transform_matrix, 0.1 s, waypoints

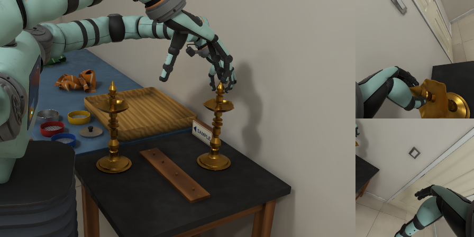R 416 -334 490, 0 0 -100, 100 0 0, 81, tips 13 -10 103, 18 89 104, 3 90 105. L 634 211 270, -1 1 -100, -94 35 1, 27, tips 13 -19 104, 17 -59 105, 3 -58 105. Base. Camera 264 -981 701, 18 90 -40, 98 -18 5
right matrix: 0.000 1.000 -0.001 0.416 1.000 0.000 0.000 -0.334 0.000 -0.001 -1.000 0.490; gripper: 0.081; thumb: 0.013 -0.010 0.103; index: 0.018 0.089 0.104; middle: 0.003 0.090 0.105
left matrix: -0.350 -0.937 -0.014 0.634 -0.937 0.350 0.005 0.211 0.000 0.015 -1.000 0.270; gripper: 0.027; thumb: 0.013 -0.019 0.104; index: 0.017 -0.059 0.105; middle: 0.003 -0.058 0.105
base: 0.000 0.000 0.000

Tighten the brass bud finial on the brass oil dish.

right matrix: 0.000 1.000 -0.001 0.416 1.000 0.000 0.001 -0.334 0.001 -0.001 -1.000 0.490
left matrix: 0.498 -0.867 -0.007 0.636 -0.867 -0.498 -0.007 0.211 0.002 0.009 -1.000 0.269; gripper: 0.028; index: 0.018 -0.059 0.105
